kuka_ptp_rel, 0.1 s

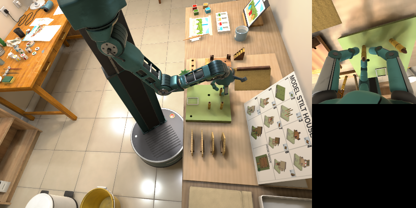R joints -59 20 97 26 -86 145, 266 408 96, -2 -1 -100, 18 -98 1, 29, tips 0 -22 152, 20 12 152, -20 11 152. Torso joints 716. Base. Camera 715 -32 975, -55 8 -83, 45 87 -20

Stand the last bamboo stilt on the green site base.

PTP_REL {A1 0.00, A2 -0.09, A3 -0.14, A4 0.01, A5 0.21, A6 -0.10}
GRIP(30.2)
SET_torso({t1 9.3})
